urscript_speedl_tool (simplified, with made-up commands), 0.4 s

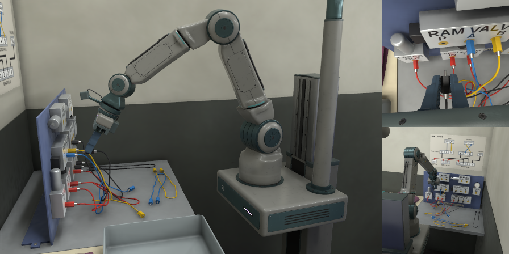R -324 321 1076, -49 86 -11, -22 0 98, 14. Base. Camera 555, 0 23 97, 100 1 0

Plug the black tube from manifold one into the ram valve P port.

speedl(in_tool([0.028, -0.001, 0.057, 0.01, 0.01, -0.01]), a=5)
rq_move(254)
set_base([0.000, 0.000, 0.000])
